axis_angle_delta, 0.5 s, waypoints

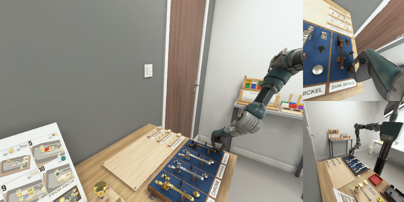R 284 -382 39, 0 0 -100, 78 -62 0, 9, tips 15 30 124, 16 64 125, 7 45 63, -10 42 56, -22 42 51. Base. Camera 302 313 484, 45 -84 -30, -88 -48 1

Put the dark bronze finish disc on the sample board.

position: 0.1 0.0 -0.5; rotation: -0.77 -0.33 0.55 0.1; gripper: 0.0; thumb: 0.1 1.0 -0.2; index: 0.1 -0.9 -0.3; middle: 0.0 0.0 0.0; ring: 0.0 0.0 0.0; little: 0.1 -0.1 0.0
base: 0.0 0.0 0.0
